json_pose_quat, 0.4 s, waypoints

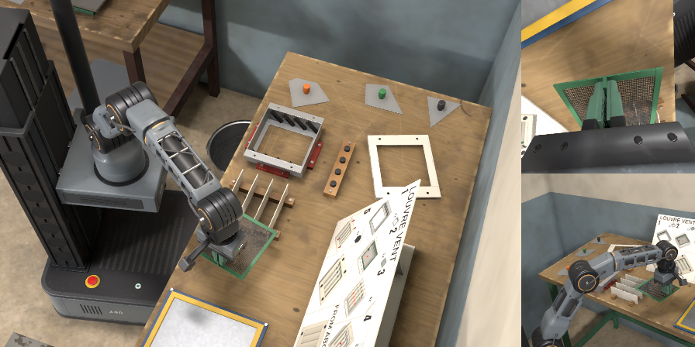R 419 -385 89, 0 0 -100, -89 46 0, 3. Base. Camera 566 -1068 1386, -6 57 -82, 99 11 1
{"arm": {"position": [0.419, -0.385, 0.089], "rotation": [0.001, 0.521, -0.853, 0.000], "gripper": 0.003}, "base": [0.000, 0.000, 0.000]}

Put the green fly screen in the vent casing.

{"arm": {"position": [0.439, -0.250, 0.090], "rotation": [-0.001, 0.309, -0.951, -0.003], "gripper": 0.000}}
